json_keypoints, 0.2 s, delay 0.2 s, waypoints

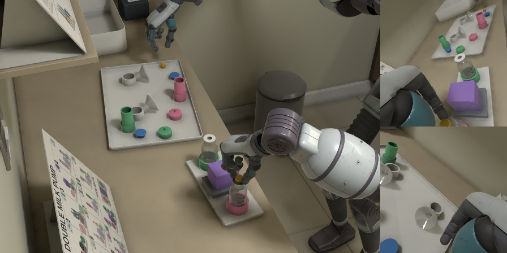R 565 -579 103, -1 0 -100, 100 -9 -1, 12, tips 21 35 153, 23 81 155, 9 54 93. L 721 161 138, 0 0 -100, -42 91 0, 6, tips 22 -39 153, 24 -76 155, 9 -56 79. Base. Camera 1371 1058 1213, -38 -67 -64, -87 50 -1
{"right": {"points": [565.9, -579.4, 222.6, 549.3, -578.0, 102.8, 580.8, -580.8, 102.5], "thumb": [20.8, 35.2, 152.9], "index": [23.0, 80.5, 154.9], "middle": [8.8, 53.9, 93.0]}, "left": {"points": [721.0, 160.9, 257.7, 715.5, 172.4, 137.7, 726.4, 148.9, 137.7], "thumb": [21.5, -39.4, 152.9], "index": [23.7, -75.8, 154.5], "middle": [8.6, -55.7, 79.2]}, "base": [0.0, 0.0, 0.000]}

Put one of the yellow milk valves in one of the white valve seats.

{"right": {"points": [565.1, -581.9, 161.3, 548.0, -580.3, 41.5, 578.8, -582.9, 41.1], "thumb": [21.1, 35.9, 152.9], "index": [22.9, 80.6, 154.8], "middle": [8.8, 54.2, 92.4]}, "left": {"points": [719.6, 161.4, 258.3, 716.7, 169.8, 138.2, 725.1, 151.6, 138.4], "thumb": [21.6, -47.1, 150.6], "index": [24.6, -67.5, 152.1], "middle": [8.5, -55.2, 79.3]}, "base": [0.0, 0.4, 0.000]}
